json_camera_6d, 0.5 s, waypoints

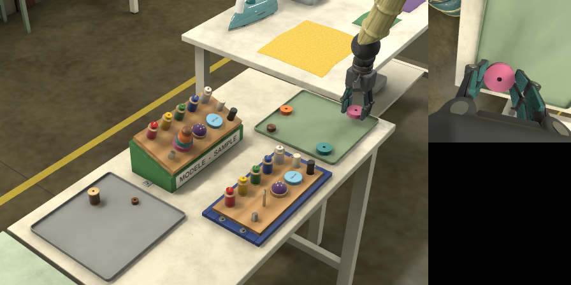R 458 -108 2057, 1 80 60, -78 -37 50, 55. Base. Camera 1204, 0 -80 -60
{"arm": {"position": [0.458, -0.108, 2.057], "rotation": [-0.625, 0.471, -0.623, -0.781, -0.369, 0.504], "gripper": 0.055}, "base": [0.000, 0.000, 0.000]}

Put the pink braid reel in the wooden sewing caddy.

{"arm": {"position": [0.384, -0.091, 1.946], "rotation": [-0.645, 0.460, -0.611, -0.764, -0.380, 0.521], "gripper": 0.045}, "base": [0.000, 0.000, 0.000]}
